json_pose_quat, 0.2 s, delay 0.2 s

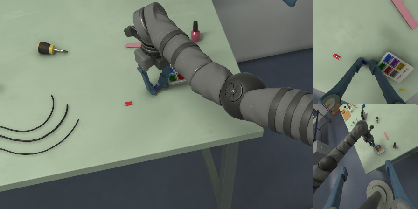R 420 -93 357, 47 49 -73, 41 -86 -32, 124. L 692 68 14, 0 1 -100, -41 -91 -1, 23. Camera 163 835 1177, 34 -49 -80, -86 -51 -6
{"right": {"position": [0.420, -0.093, 0.357], "rotation": [0.220, -0.919, -0.153, -0.291], "gripper": 0.124}, "left": {"position": [0.692, 0.068, 0.014], "rotation": [0.003, -0.978, 0.209, -0.001], "gripper": 0.023}}

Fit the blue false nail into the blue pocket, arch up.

{"left": {"position": [0.691, 0.068, 0.014], "rotation": [0.002, -0.978, 0.209, 0.000], "gripper": 0.008}}
